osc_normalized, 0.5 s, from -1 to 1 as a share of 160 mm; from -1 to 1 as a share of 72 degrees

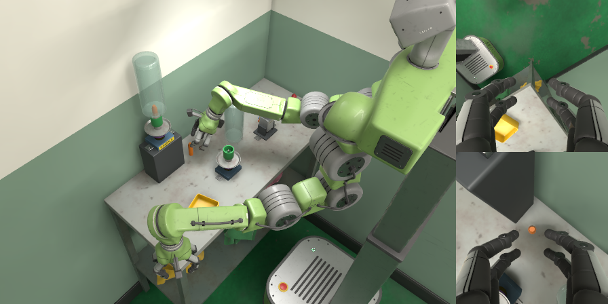R 631 157 85, 31 28 -91, 67 -74 0, 41, tips 18 -28 146, 18 29 147, -18 28 146, -18 -28 147. L 298 571 131, 0 0 -100, 56 83 0, 53, tips 18 35 146, 18 -34 146, -18 -34 146, -18 34 146. Base. Camera -117 832 1178, 43 -49 -76, -75 -67 1

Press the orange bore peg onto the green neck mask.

[0.052, 0.038, -0.196, 0.000, 0.000, 0.000, 0.53, -0.001, 0.043, -0.002, 0.000, -0.042, 0.000, 0.000, -0.043, -0.001, 0.000, 0.053, 0.001, 0.000, 0.000, 0.000, 0.000, 0.000, 0.000, 0.15, 0.000, 0.000, 0.000, 0.000, 0.000, 0.000, 0.000, 0.000, 0.000, 0.000, 0.000, 0.000, 0.000, 0.000, 0.000]
